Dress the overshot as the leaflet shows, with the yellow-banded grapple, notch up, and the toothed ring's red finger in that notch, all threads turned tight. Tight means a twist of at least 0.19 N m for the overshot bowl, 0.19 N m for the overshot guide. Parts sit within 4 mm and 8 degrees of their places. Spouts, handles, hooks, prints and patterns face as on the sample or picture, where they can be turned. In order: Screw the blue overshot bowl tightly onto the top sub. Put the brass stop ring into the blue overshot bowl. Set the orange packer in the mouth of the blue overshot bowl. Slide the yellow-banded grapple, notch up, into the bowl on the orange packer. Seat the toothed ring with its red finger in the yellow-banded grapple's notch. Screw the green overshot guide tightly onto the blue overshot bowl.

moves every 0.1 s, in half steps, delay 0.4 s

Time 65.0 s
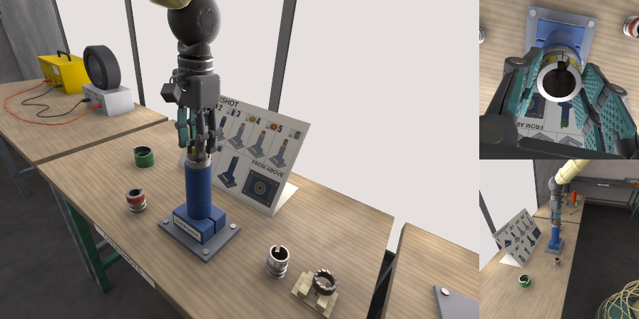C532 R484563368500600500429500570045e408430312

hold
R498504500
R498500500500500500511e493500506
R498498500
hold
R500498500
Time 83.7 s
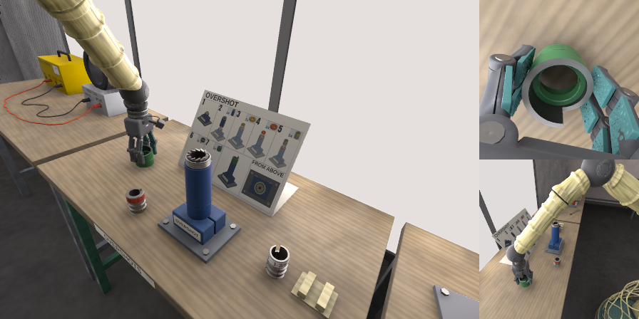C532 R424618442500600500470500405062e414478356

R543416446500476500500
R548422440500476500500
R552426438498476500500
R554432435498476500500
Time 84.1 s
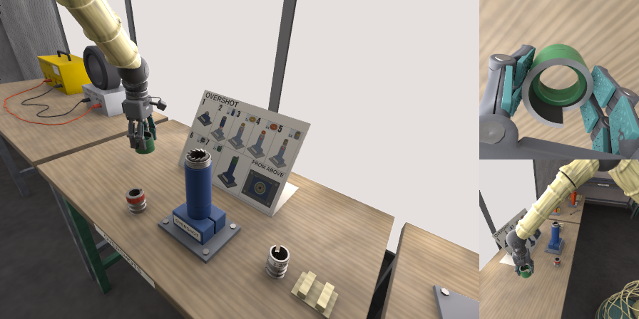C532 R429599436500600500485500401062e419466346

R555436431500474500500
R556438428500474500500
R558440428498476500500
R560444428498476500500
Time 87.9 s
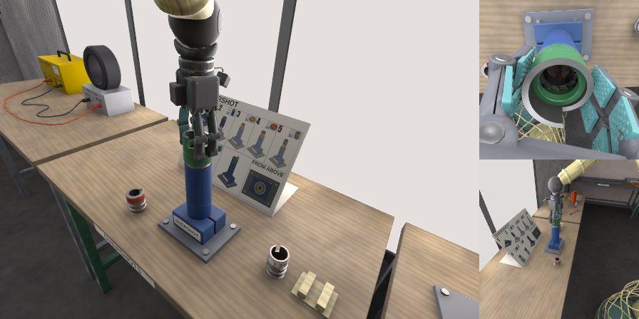C532 R484564368500600500548500412062e462444267

R500500500498602498500e422468566
R500500500498602498500
R498500500498604498500
R500500500498604498500
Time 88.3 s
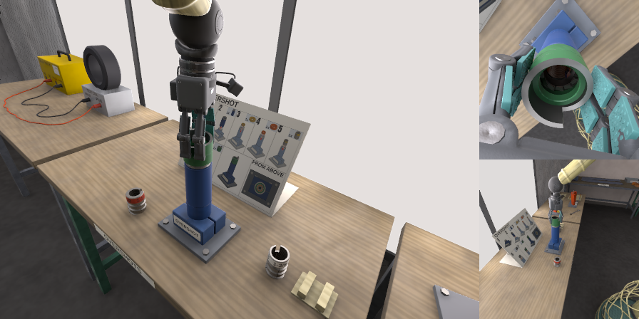C532 R484564368499600501473500404062e448435277

R500500500498602498500
R500500500498602500500
R500500502498602500500
R500500502498602500500
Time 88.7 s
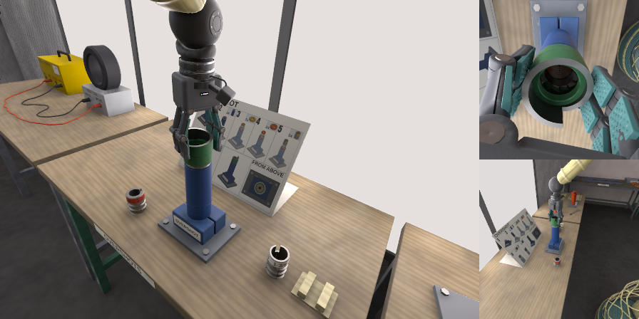C532 R484564368500600501413500450062e433430290

R500500502498602500500e428516573
R500500500498604500500
R500500500498604498500
R500500500498602498500
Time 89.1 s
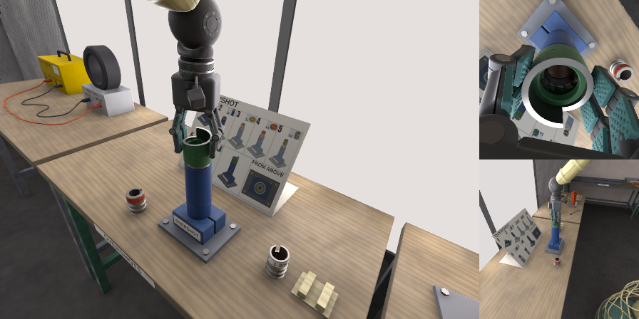C532 R484564368500600501406500535062e414429307

R500500500498602498500
R500500500498602498500
R500500500498604498500
R500500500498604498500e441548570
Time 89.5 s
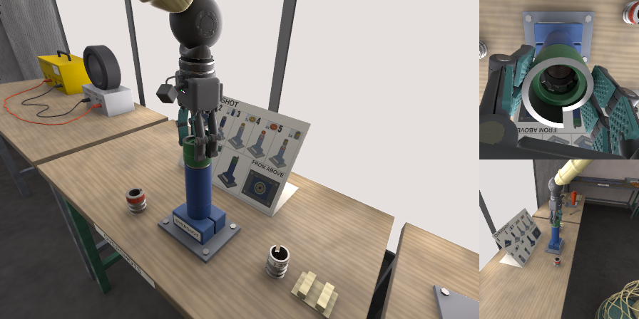C532 R484564368500600501449499586062e403432318

R500500500498602498500
R500500500496602499500
R500500500496602501500
R500500500498604500500e461558556
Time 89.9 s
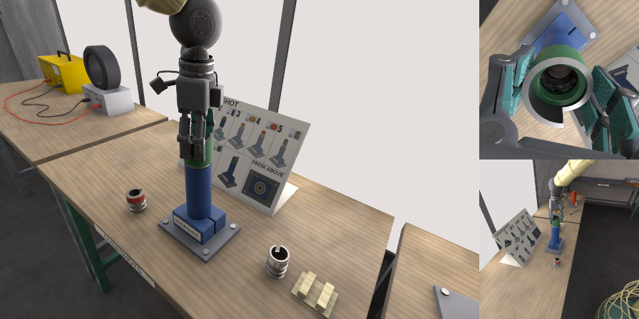C532 R484564368500600501525499597062e391439331

R500500500498604500500
R500500500498602500500
R500500500498602502500e474556542
R500500500498598502500
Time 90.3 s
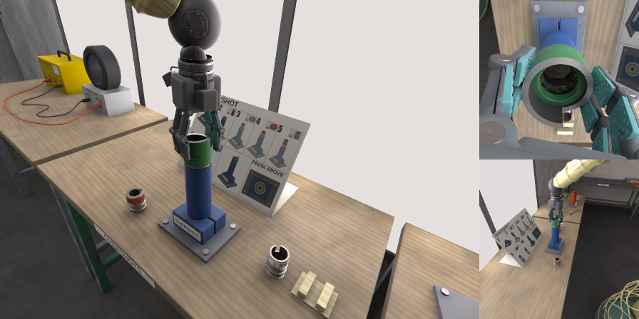C532 R484564368500600501585499552062e380449343

R500500500498570502500
R500500500498538502500
R500500500500516500500
hold
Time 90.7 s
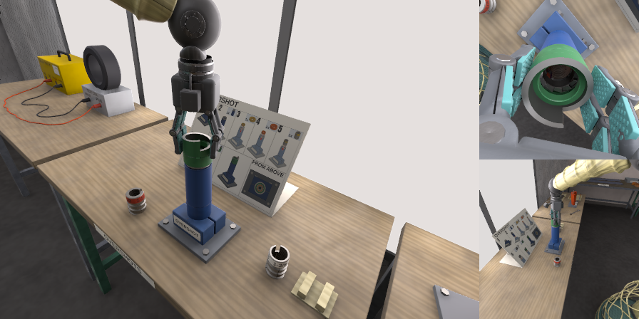C532 R484564368501600501597499477062e373461353

hold
R500502500500498500510
hold
hold
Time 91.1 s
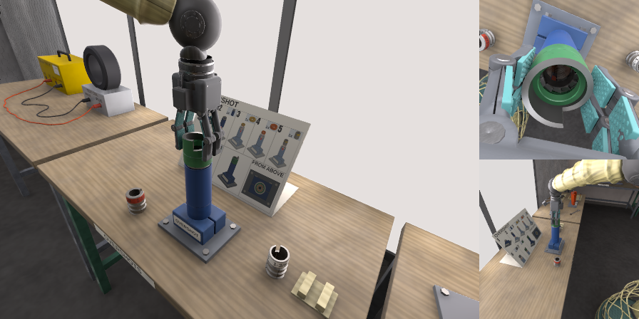C532 R484564368500600500583500444062e371466357

hold
R498498498500492500500
R498498498500454502500
R500496498500412502500e520460471
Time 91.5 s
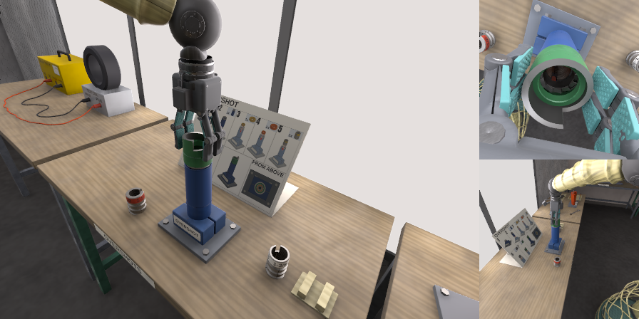C532 R484564368501600500583500444073e371466357

R502496498500392500500
R500498498500388500500
R498498500500390500500e533444454
R500498500500390500500
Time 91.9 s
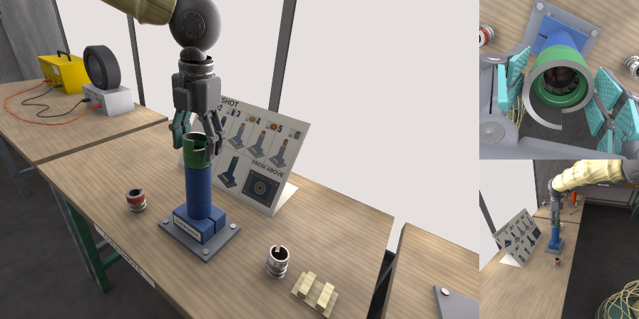C532 R484565368500600500590500457072e372464355

R500498500500388502500e542448450
R500498500500388502500
R500498500502390500500
R498498500502390500500
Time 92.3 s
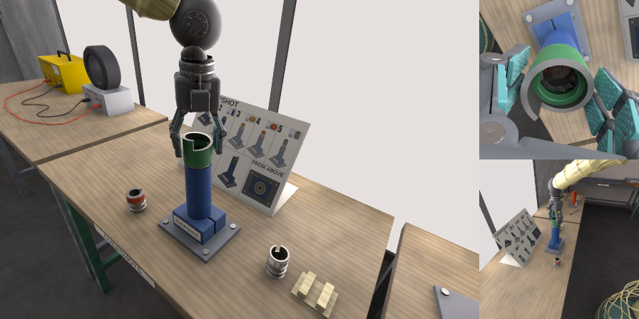C532 R484564368500600500593500536072e378453346

R498498498500390500500e554460439
R500498498500390500500
R500498500500390502500
R500498500500390502500
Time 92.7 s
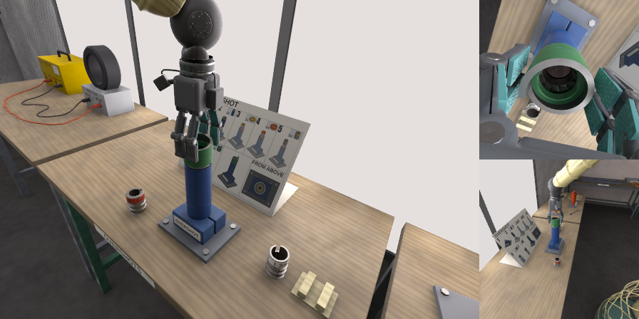C532 R484564368500600500535500594072e388441334

R500500500500390500500e564478435
R498500500500390500500
R498498500500390500500
R500498498500390502500
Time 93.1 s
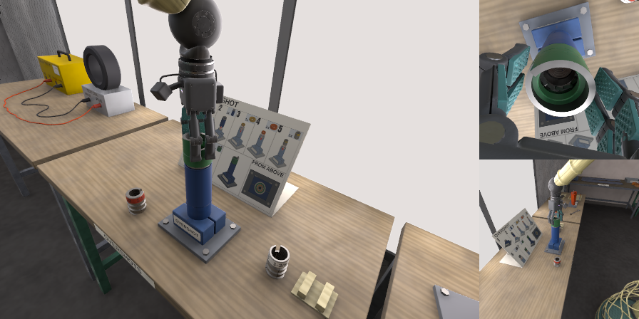C532 R484564368500600500454500589072e401433320

R500500498500390502500e573498433
R500500500500390502500
R498498500500390500500
R498498500502390500500
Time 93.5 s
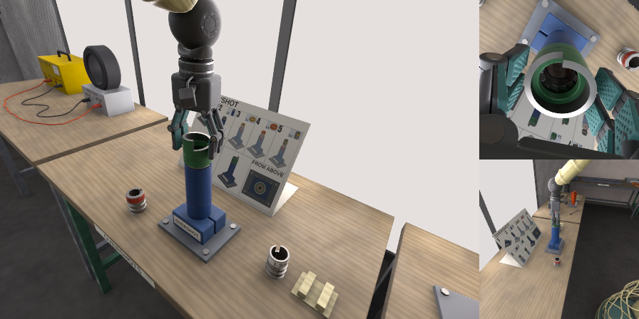C532 R484564368500600499403501526072e416429305

R498498498502390502500
R500500500500390502500
R500500500500390500500e572534446
R498500500500390500500
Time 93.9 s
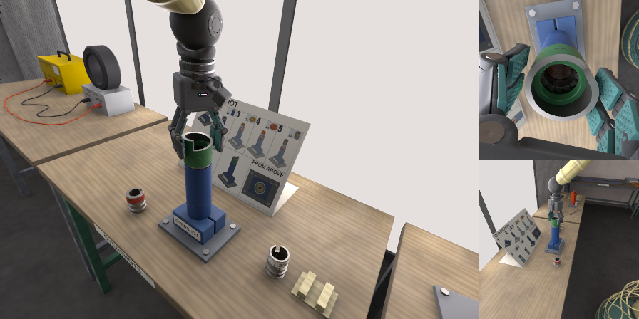C532 R484564368500600499416500446072e432430291

R496498501500390500500
R498498500500390502500
R500500500500390502500
R500500500500396500500
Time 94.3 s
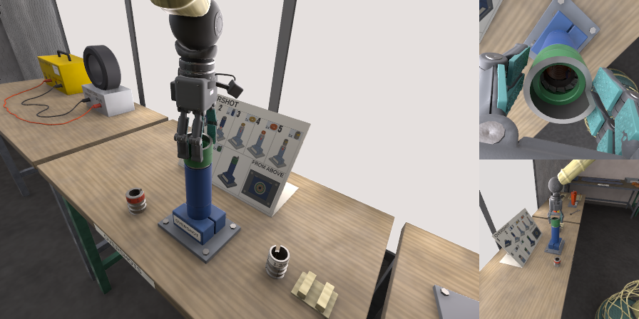C532 R484564368500600500484500401072e449436277

R498500500500428500500
R498498500500462500478
R498498500500484500500
hold
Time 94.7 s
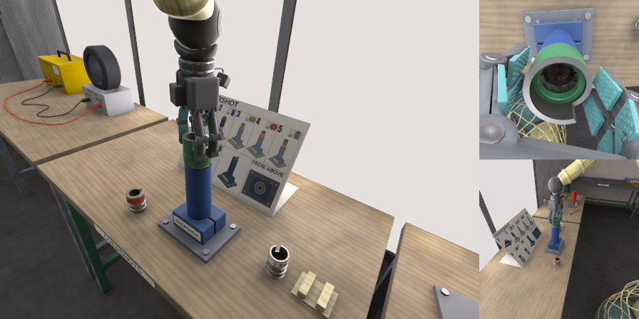C532 R484564368500600500562500422072e465446265

hold
R500500498500508500500
R500500498500548500500
R500502498500590500500
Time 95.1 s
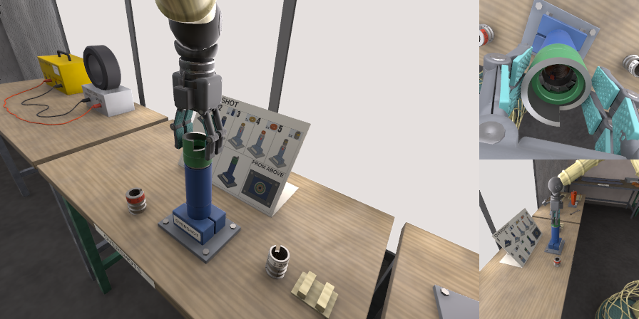C532 R484564368500600500587500450062e470452262

R498502498500608498500
R498502500498612498500
R498502498498612498500
R500502498498612498500
